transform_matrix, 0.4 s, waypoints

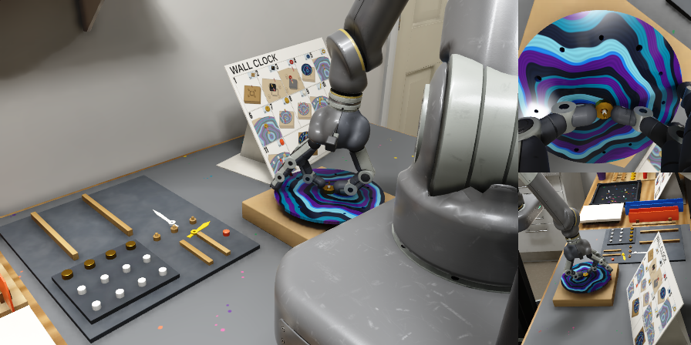R 476 -249 74, 9 5 -99, 85 51 10, 16, tips 0 -22 157, 30 101 174, 0 18 160, -30 103 173. Base. Camera -107 379 529, 71 -55 -44, -62 -79 -1
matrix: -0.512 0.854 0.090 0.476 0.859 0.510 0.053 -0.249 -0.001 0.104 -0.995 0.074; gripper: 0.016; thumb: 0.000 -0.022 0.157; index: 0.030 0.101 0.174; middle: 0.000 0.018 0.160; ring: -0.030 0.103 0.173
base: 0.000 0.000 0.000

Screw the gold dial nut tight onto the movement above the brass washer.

matrix: 0.316 0.943 0.102 0.476 0.949 -0.315 -0.034 -0.250 0.000 0.107 -0.994 0.073; gripper: 0.001; thumb: 0.000 -0.020 0.156; index: 0.030 0.101 0.173; middle: 0.000 0.013 0.158; ring: -0.030 0.100 0.174
